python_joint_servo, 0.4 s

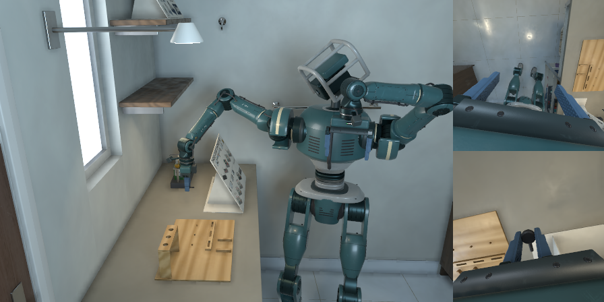R joints 53 122 -93 101 -76 53 47, 143 -631 924, 0 -1 -100, -96 -29 0, 24. L joints 134 22 -103 88 -50 97 -116, 411 68 1260, 0 0 -100, 0 -100 0, 110. Torso joints 446. Base. Camera 1614 86 1683, -89 -31 -34, -33 94 -1
right.servo_j([0.934, 2.124, -1.623, 1.761, -1.325, 0.925, 0.828])
right.gripper.move(0.024)
left.servo_j([2.332, 0.384, -1.791, 1.535, -0.876, 1.687, -2.027])
left.gripper.move(0.110)
torso.move(0.446)
base.move(0.000, 0.000, 0.000)

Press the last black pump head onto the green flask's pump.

right.servo_j([1.054, 2.279, -1.731, 1.547, -1.180, 1.043, 0.414])
right.gripper.move(0.000)
left.servo_j([2.333, 0.384, -1.790, 1.533, -0.876, 1.689, -2.028])
torso.move(0.445)
